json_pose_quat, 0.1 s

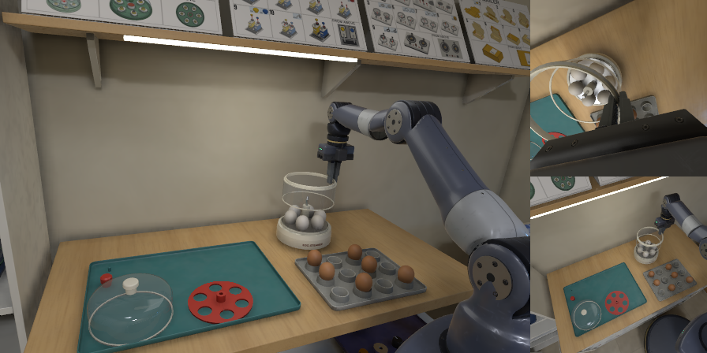R 663 -244 212, 0 0 -100, -32 -95 0, 7. Base. Camera -52 612 540, 75 -59 -29, -60 -79 7
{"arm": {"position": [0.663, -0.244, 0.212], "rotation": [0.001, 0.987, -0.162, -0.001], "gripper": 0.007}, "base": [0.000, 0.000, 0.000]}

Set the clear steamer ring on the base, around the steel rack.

{"arm": {"position": [0.663, -0.245, 0.172], "rotation": [0.001, 0.987, -0.162, 0.001], "gripper": 0.000}}
